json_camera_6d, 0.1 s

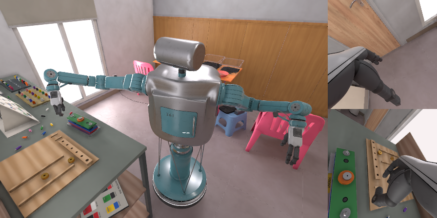R -587 27 944, 1 83 56, 32 53 -79, 18, tips 17 24 107, 17 70 108, 7 44 74. L 594 213 791, 2 83 56, 31 -53 79, 96, tips 15 12 123, 21 -106 124, 4 -106 125. Base. Camera 676, -1 -83 -56
{"right": {"position": [-0.587, 0.027, 0.944], "rotation": [0.947, -0.188, 0.259, 0.320, 0.530, -0.785], "gripper": 0.018, "thumb": [0.017, 0.024, 0.107], "index": [0.017, 0.070, 0.108], "middle": [0.007, 0.044, 0.074]}, "left": {"position": [0.594, 0.213, 0.791], "rotation": [-0.950, -0.161, 0.266, 0.310, -0.534, 0.786], "gripper": 0.096, "thumb": [0.015, 0.012, 0.123], "index": [0.021, -0.106, 0.124], "middle": [0.004, -0.106, 0.125]}, "base": [0.000, 0.000, 0.000]}

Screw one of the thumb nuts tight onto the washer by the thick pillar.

{"right": {"position": [-0.584, 0.053, 0.935], "rotation": [0.947, -0.185, 0.264, 0.323, 0.524, -0.788], "gripper": 0.018, "thumb": [0.017, 0.024, 0.107], "index": [0.017, 0.070, 0.108], "middle": [0.007, 0.044, 0.073]}, "left": {"position": [0.594, 0.213, 0.791], "rotation": [-0.951, -0.161, 0.265, 0.310, -0.534, 0.787], "gripper": 0.096, "thumb": [0.015, 0.012, 0.123], "index": [0.021, -0.106, 0.124], "middle": [0.004, -0.106, 0.125]}, "base": [0.000, 0.000, 0.000]}
